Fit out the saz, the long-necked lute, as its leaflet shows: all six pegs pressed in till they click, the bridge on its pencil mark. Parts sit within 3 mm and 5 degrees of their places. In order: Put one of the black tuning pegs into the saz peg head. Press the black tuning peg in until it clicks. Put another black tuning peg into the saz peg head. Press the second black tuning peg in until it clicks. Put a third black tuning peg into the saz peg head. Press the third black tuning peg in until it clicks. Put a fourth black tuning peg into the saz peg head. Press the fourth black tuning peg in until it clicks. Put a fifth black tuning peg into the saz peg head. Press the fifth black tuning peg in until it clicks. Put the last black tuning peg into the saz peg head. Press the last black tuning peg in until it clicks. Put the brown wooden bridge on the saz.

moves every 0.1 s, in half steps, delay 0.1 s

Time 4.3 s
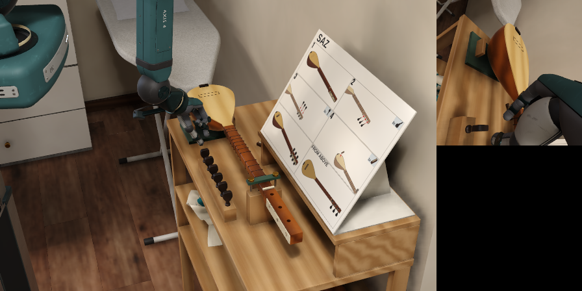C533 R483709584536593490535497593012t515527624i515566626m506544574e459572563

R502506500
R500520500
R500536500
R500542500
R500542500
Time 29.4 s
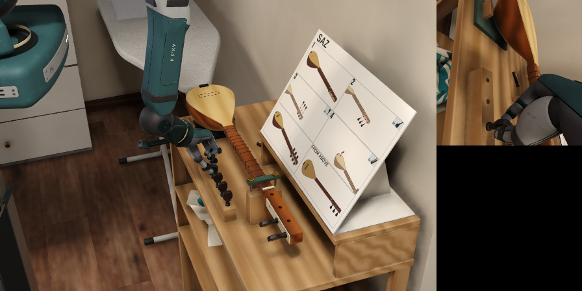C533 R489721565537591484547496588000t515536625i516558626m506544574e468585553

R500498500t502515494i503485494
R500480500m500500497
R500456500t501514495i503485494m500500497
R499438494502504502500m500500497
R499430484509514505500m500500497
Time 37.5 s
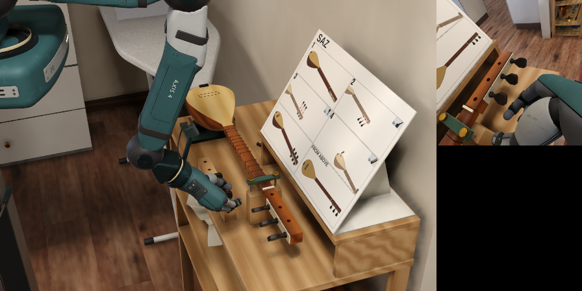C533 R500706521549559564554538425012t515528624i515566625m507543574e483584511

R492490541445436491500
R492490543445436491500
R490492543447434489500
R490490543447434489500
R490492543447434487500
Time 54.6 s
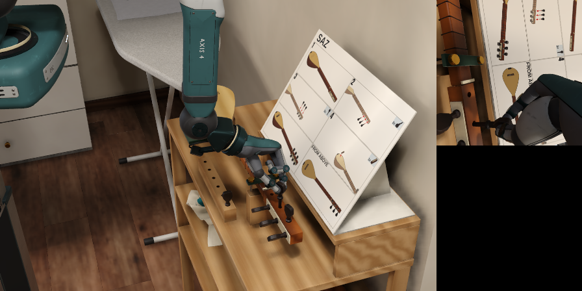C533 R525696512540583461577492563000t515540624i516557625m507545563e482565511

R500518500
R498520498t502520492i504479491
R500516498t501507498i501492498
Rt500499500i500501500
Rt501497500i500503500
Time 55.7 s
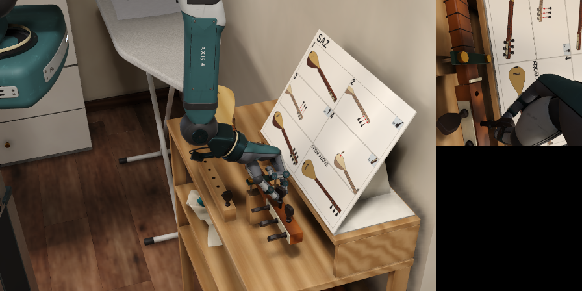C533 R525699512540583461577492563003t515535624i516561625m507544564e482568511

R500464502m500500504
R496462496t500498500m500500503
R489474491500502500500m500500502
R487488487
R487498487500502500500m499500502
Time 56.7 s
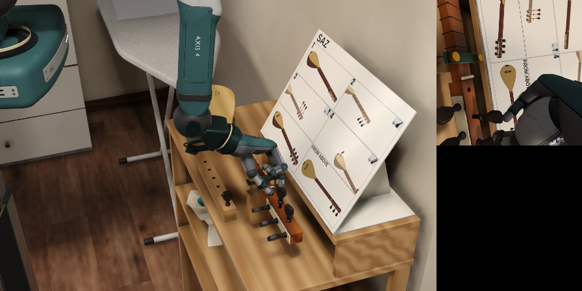C533 R523694510540583461578491562007t515530624i515563625m506543573e481563510

R494530499i500499500
R498532498
R500528498
R498522498
hold
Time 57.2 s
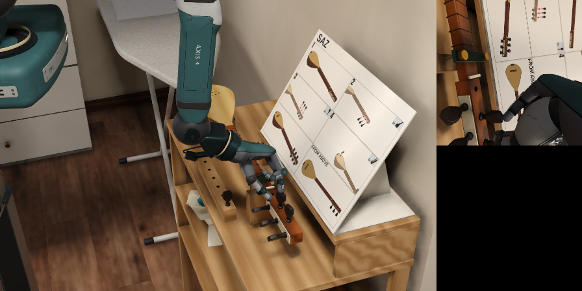C533 R522697510541582461578490562008t515530624i515564625m506543574e482567510

hold
Ri501498500
R496516498t500497501i501501500
R492498499
R483478508496496504500t500498500i501501500
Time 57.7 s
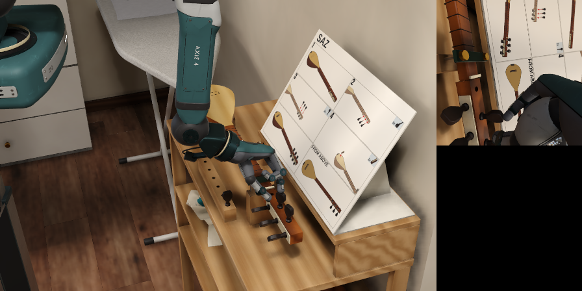C533 R522697509541582461578490562011t515529624i515566626m506544574e482567510

R455470536492482499500
R424478565485470493500i499501500
R410504585485462491500
R412528591487460491500
R430562585491466493500
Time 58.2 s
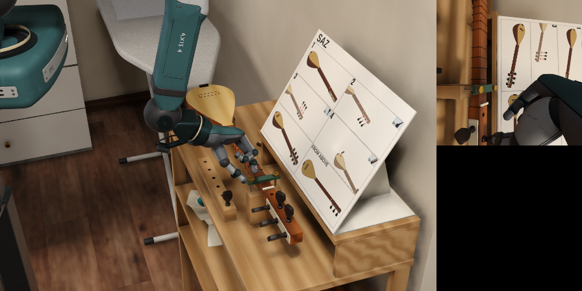C533 R507693523552577463563494578012t515528624i515566625m506544574e481565520

R448586571496474496500
R467588555500482498500
R479574538500488500500
R488560523
R493552511
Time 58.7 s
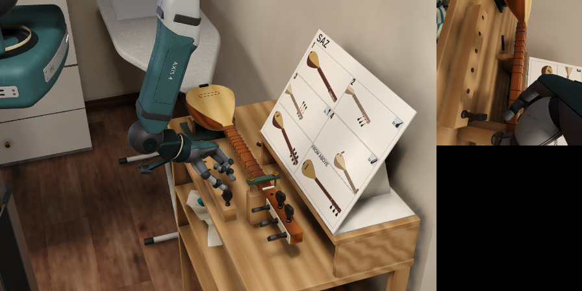C533 R497712537560574471548496588012t515528624i515566625m506544574e478586534

R496546504500498500500
R500540504
R500526502
hold
R498504500
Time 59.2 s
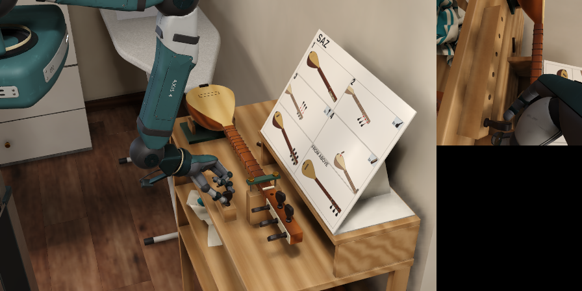C533 R497721538561574472547496588012t515528624i515566625m506544574e476596535

hold
Rt500505500i500495500
hold
Ri501494500
Rt500504500i501494500
Rt500504500i501494500
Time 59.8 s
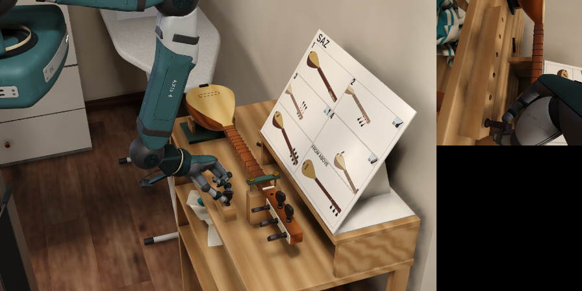C533 R497721539561574472547496588004t515532624i516561626m506544574e476596535

Rt500504500i501494500
Rt500504500i501494500
Rt500504499i500494498m500500499
Rt501510496i502489495m500500497
Rt502515494i503485493
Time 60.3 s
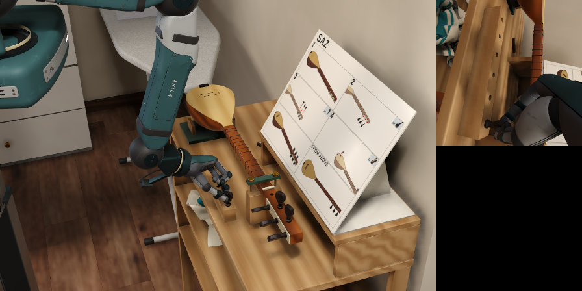C533 R497721539561574472547496588000t515535625i516555626m506544574e476596535

R500498500m500500497
R500478500t501515495i502484494m500500497
R500454498m500500497
R502436498m500500497
R502422496500502500500
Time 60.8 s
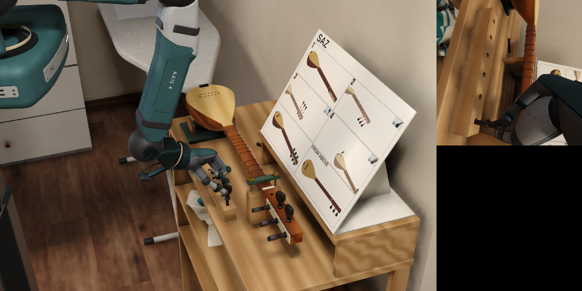C533 R497715538561574472547496588000t516537624i517555626m506544569e477591535

R503402494m500500497
R509386489500504500500
R532386475502510500500t502514495m500500497
R559402462502516498500
R590442449502520498500
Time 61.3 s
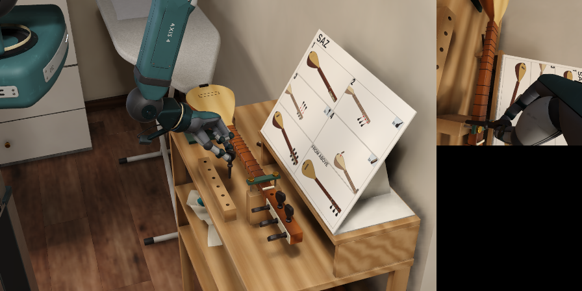C533 R501688535559575469551495586000t515537624i517555626m506544565e477565533

R605482444504522498500m500501498
R594512453504518498500
R565530466502512498500
R534542481
R513546491500502500500
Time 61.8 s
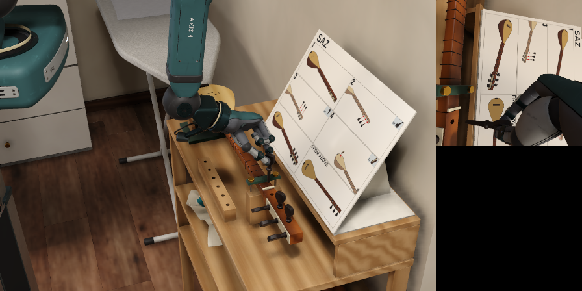C533 R521687524555574462563492577000t515537624i517555626m506545562e479558521

R502532498
hold
hold
hold
R502504502
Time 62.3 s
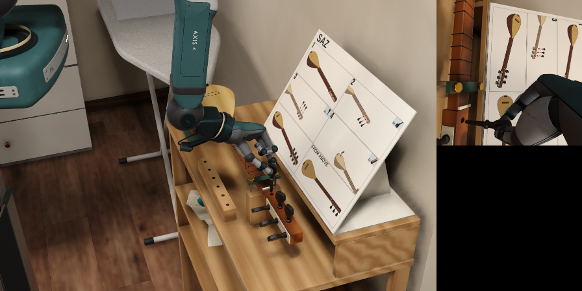C533 R522692524555574462563492577000t515537624i517555626m506545562e480565520

R504506502
R502508502
R500510502
R500512502
R500514500t503514495
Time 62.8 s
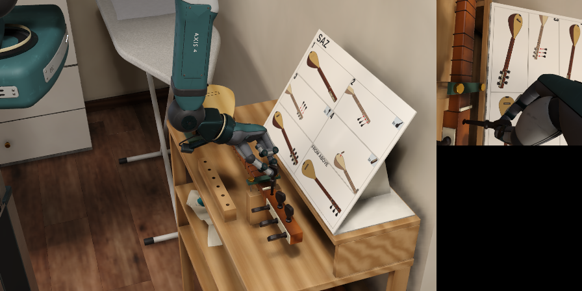C533 R523693524555574462563492577000t515537624i517555626m506545562e481566520

R500514500
hold
R500504500
hold
hold
R500506498t503518494i503481492m500500501
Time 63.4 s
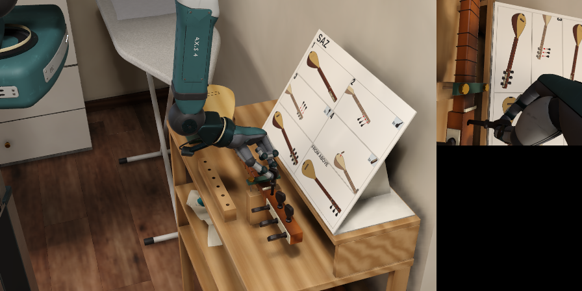C533 R523695524555574462563492577000t516537624i517555626m506545562e481568520

R498512498t504526489i504473486
R498516498t504527488i506472485
R498518500t504528488i506471485
R500518500t504528487
R500520500t503521492i504478490
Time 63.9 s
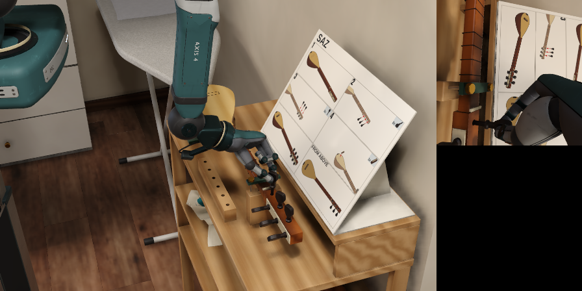C533 R522697524555574462563492577000t515537624i516555626m506545563e481570520

R500516500t501507498i501492497
Rt500499500i500501500
Rt501496500i500502500
Rt501495500i500503499
hold
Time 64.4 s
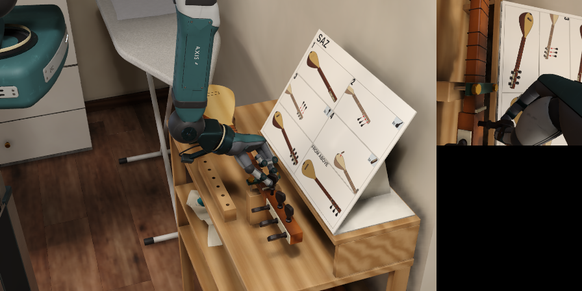C533 R522699524555574462563492577001t515534624i516557626m506545563e481572520

Rt500499500i499503500
Ri499503500m500498504
R500498500t500498500i499504500m500499503
R500482498m500499507
R496464498
R493462493500502500500m500501504
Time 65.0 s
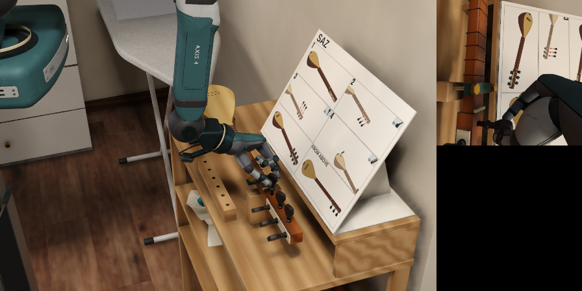C533 R522698524555574462563492577007t515531624i515563625m506543568e481571520

R489474489m500500502
R489488485500504500500m500500502
R491498485m500500502
R493508489m500500502
R497516494
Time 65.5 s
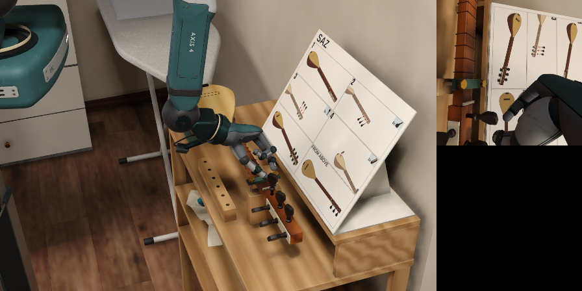C533 R520692521554575461565492576008t515531624i515564625m507543573e481565519

R500520498
R500522498
R496524498
R496528496
R496534496i501497500
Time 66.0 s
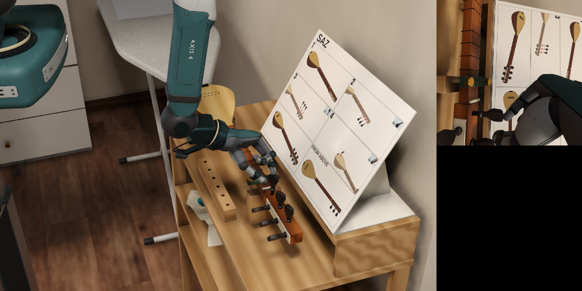C533 R519694521555574461565491576009t515531624i515566625m507543574e481568519

R500532498500500502500i501497500
R498522498i501496500
hold
hold
Ri501495499
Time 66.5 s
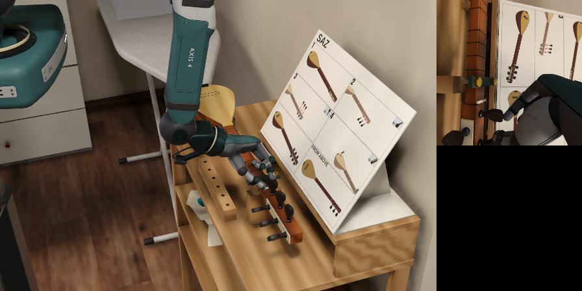C533 R519697520556573462565490575009t515531624i515566626m507543574e482572518

R498514498499500506500t500497500i501498499
R494496497i501499499
R489474493503504510500
R475450488516516523500
R458438482530530537500i499502500
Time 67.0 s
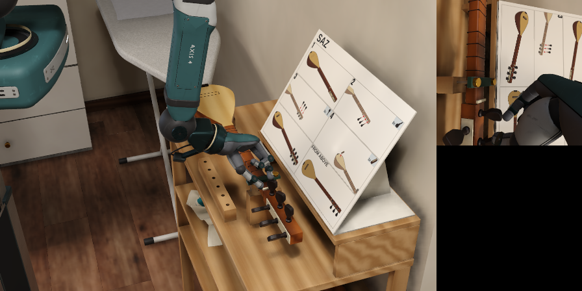C533 R518695520553575461566491574010t515528624i516564625m507543574e481568518

R452438478534540543500
R454448480530540539500
R464462485523532532500
R477476490514524523500
R489488493507514511500
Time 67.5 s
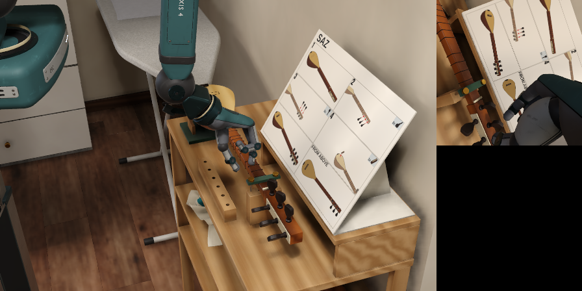C533 R506682517517595472586499550012t515528624i515566625m507543574e475544514

hold
hold
hold
Ri500501500
R500502500500500500500t500495502i500506502
Rt499484503i499518503
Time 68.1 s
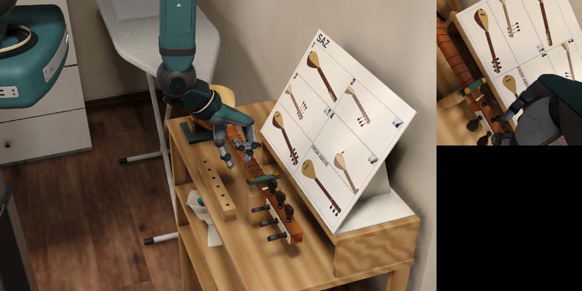C533 R504680516510596475589502545012t515527624i515566625m507543574e473541513

Rt500472501i499531500
Rt501468498i501531497
Rt501476496i501520496
hold
hold
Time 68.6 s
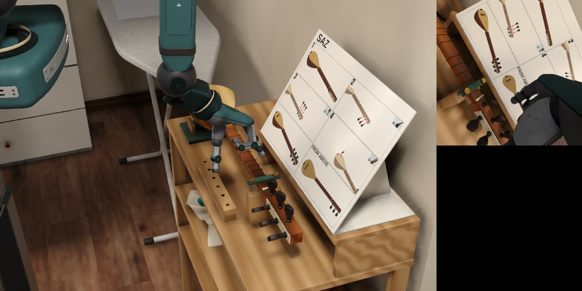C533 R504680516510596475589502545068t515491624i515604624m507543574e473541513

hold
B500500501
B504500509
B510500526
B517501545
R502504504 B522501557
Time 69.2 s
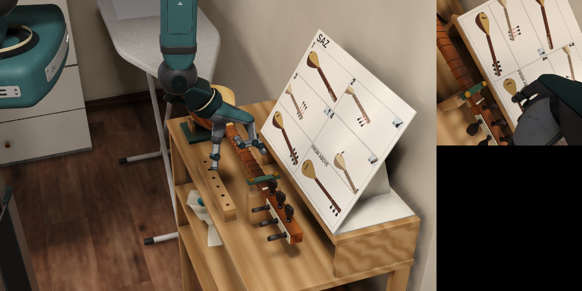C533 R505680519511596475588502548071t515488623i515605624m507543574e475541515

B523501559
B520501552
B514501537
R498502498 B507500517
hold
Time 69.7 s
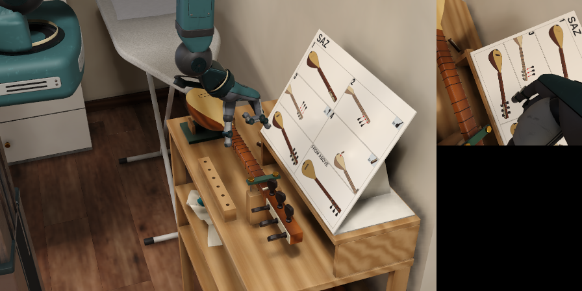C533 R511680543515596478578502563071t515488623i515605624m507543574e481541533

R500502496
hold
hold
hold
hold
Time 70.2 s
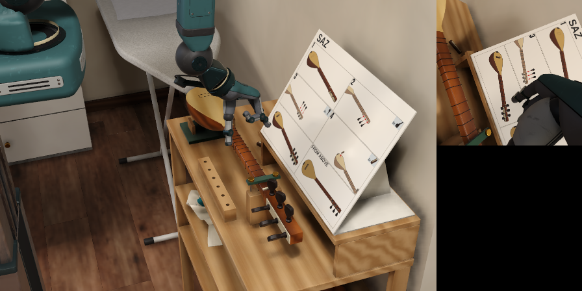C533 R511681543516596478577502563071t515488623i515605624m507543574e481541533

R501506514500498502500t500508502i500496502
R503510534500494502500t500516500i500489501
R508516560502490504500t500516497i500487501
R509520579503488506500t500512493i500487495
R511524591503488508500t500512486i500488487
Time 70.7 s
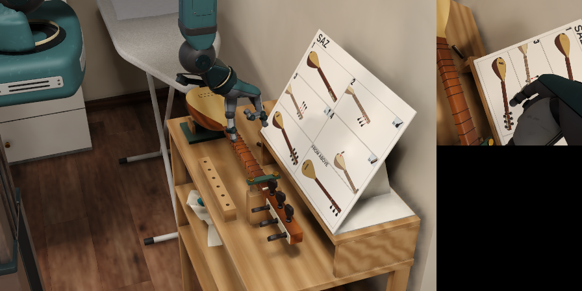C533 R512682549515597479575503566051t516503623i515594625m507543574e481542537

R511524595503488508500t501512486i501488483
R511524595501488508500t501512490i501490488
R509524598501488508500t501510496i501490495
R509524598501490508500i501491499
R509524598503490506500t500502500i501495500
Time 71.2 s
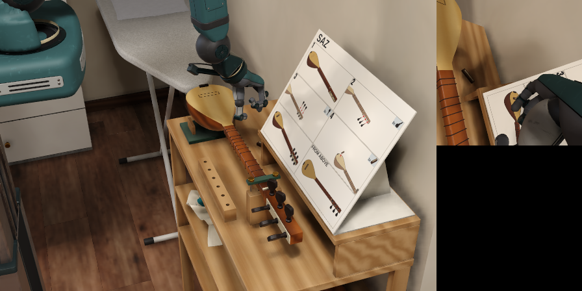C533 R514687570510598481568507573025t517519607i516575608m507543574e477548550

R509524598503492506500i500498500
R509524598501492508500i500499500
R511526595501494508500t500499499
R511532591501494506500t500502499i500497499m500500499
R511542575501496506500i500499500m499500500
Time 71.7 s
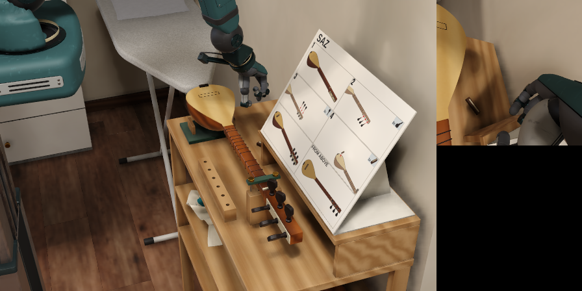C533 R518694597505598482561512579017t517523607i517568608m507543574e474558560

R511550555i500498500
R511556533i500501500m500500501
R510558519
R511560509500502500500
R512560501
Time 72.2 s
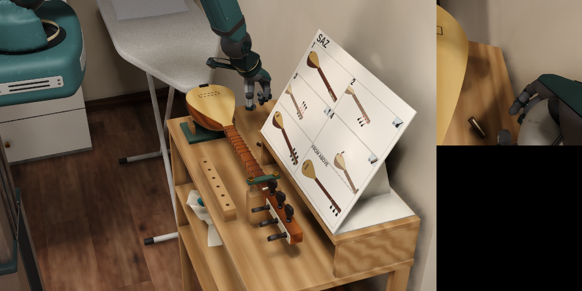C533 R521706610502598481559514580015t517525606i517567607m506543574e473574565

R512560497
R512560497502502498500
R512562499
R512560499
R512554497500502500500
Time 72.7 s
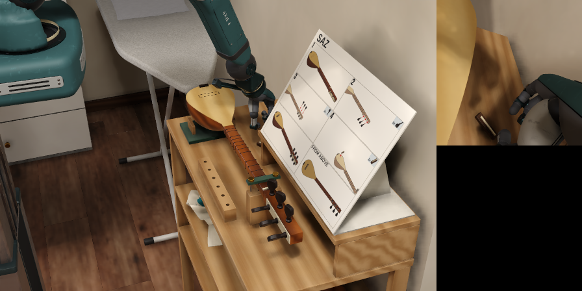C533 R524721610501598481560514579015t517525606i517568607m506543574e473591564

R510546497
R506528499
R502512500
hold
hold
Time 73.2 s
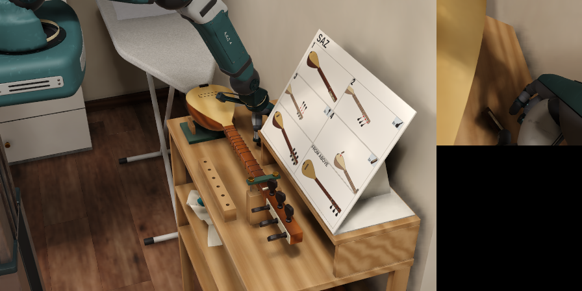C533 R526730610501598481561514578015t517525606i517568607m506543574e472603562

R500512502
R502524502
R500528502
R500526500
R500524500
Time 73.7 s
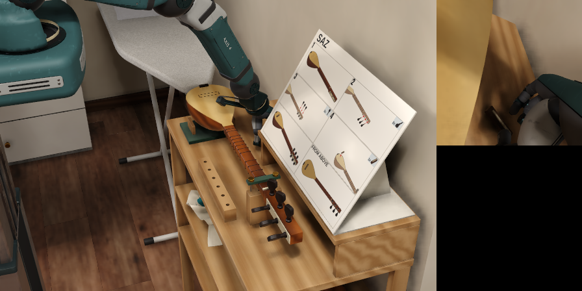C533 R526734610501598481561514578015t517525606i517568607m506543574e471607561

R500522500
R500516500
hold
hold
hold
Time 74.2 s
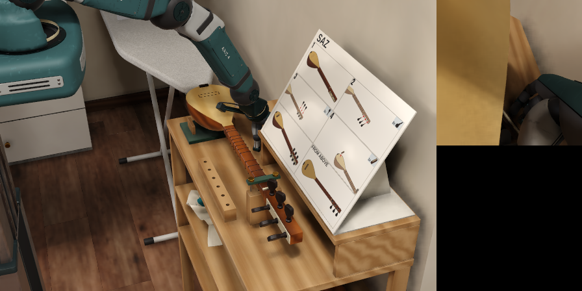C533 R526738610501598481561514578015t517525606i517568607m506543574e470613560

hold
Rt501504500i500496500
hold
Rt501504500i501495500
Rt500503500i500495500
Ri500495500
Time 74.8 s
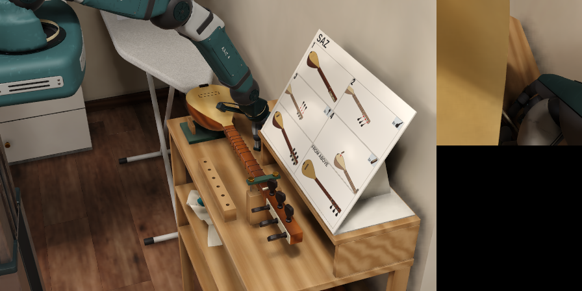C533 R526738610501598481561514578008t518529606i518563607m506543574e470613560

Rt500502500i500495500
Rt500503500i500495500
Rt500503500i500495500
Rt500503500i500495500
Rt500499500i500499500
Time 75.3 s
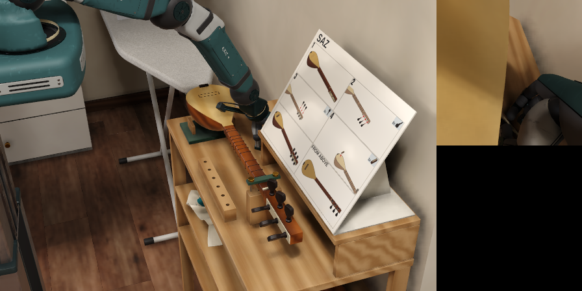C533 R526738610501598481561514578002t517533606i518556608m506543574e470613560

Rt501502499i501498498m500500499
Rt501504497i501496496m500500497
R500500500t501505497i501495497
R502492502m500500497
R502480502m500500497
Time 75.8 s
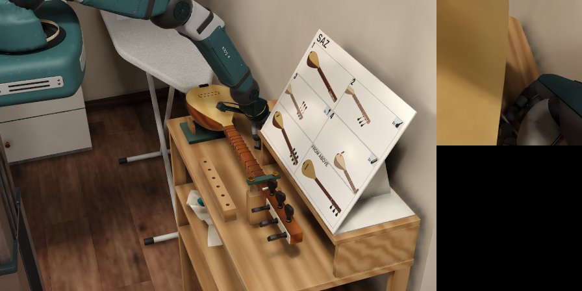C533 R526737610501598481561514578001t518534606i519557608m506543572e470612560

R498464500m500500497
R496446500m500500497
R494428503
R490412503500498500500m500500497
R484404503
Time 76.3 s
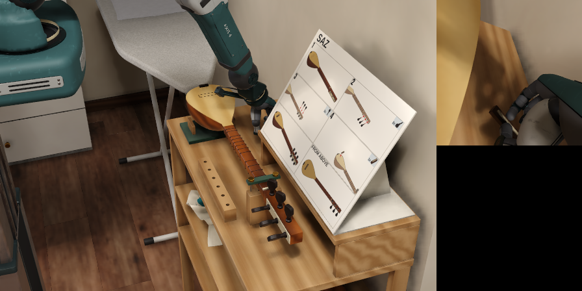C533 R525724610502598482561513578001t518534606i519557608m506543567e473597563

R476406506498496500500t500504498m500500497
R463414515498490500500
R448424525498484496500
R431442541499468486500m500501499
R420464552500450474500
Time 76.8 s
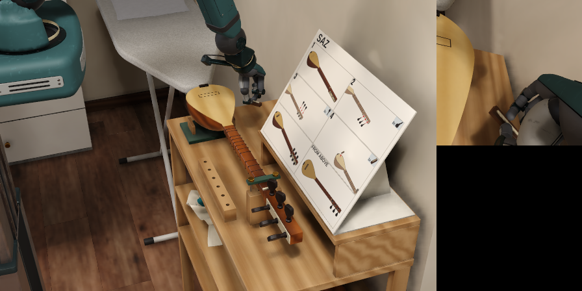C533 R516701614506598482553512584001t518534606i519557608m506543564e471571567

R415486560500438462500
R416500564500434456500
R418506564501432452500
R417506562501434448500
R423508557503442449500
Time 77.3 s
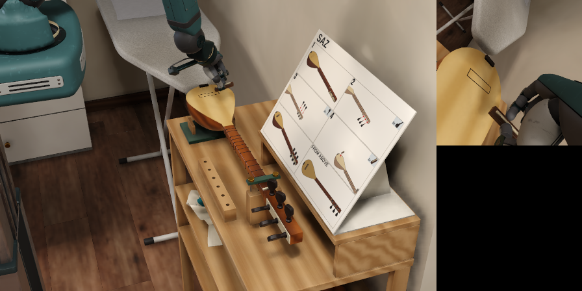C533 R497698630548588497503502600001t518534606i519557608m506544563e459567577

R433510553504452455500
R451520535503466470500
R472528521502480482500
R487522509501492492500
hold
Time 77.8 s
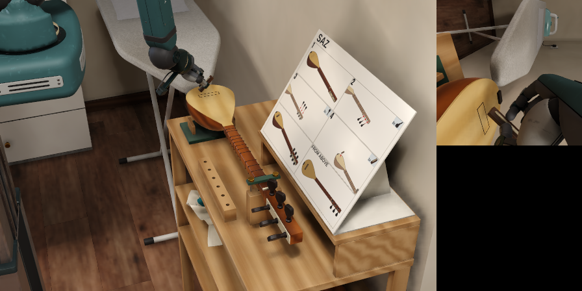C533 R485701640569570518471504596001t518534606i519556608m506544563e450575584

hold
hold
R498510498
R498518498
R500520498
R504518502
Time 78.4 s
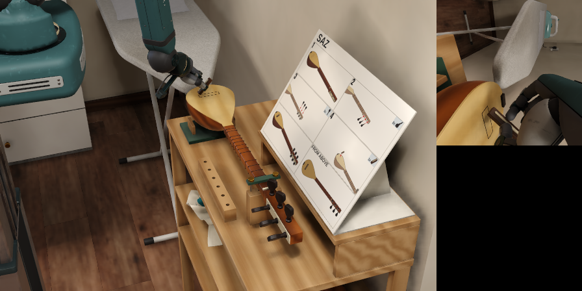C533 R485703640569570518471504596001t518534607i519556608m506544563e449578584

R508516501500502502500
R508516501
R508516501
R508516503500500500500
R508516503
